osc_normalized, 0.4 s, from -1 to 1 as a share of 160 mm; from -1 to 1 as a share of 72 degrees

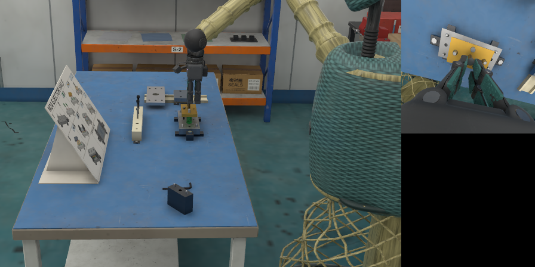R 641 -244 126, 0 0 -100, 25 -97 1, 15. Base. Camera 320 1801 922, 13 -90 -42, -99 -16 3

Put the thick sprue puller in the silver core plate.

[0.002, -0.002, -0.154, 0.000, 0.000, 0.000, 1.00, 0.000, 0.000, 0.000]
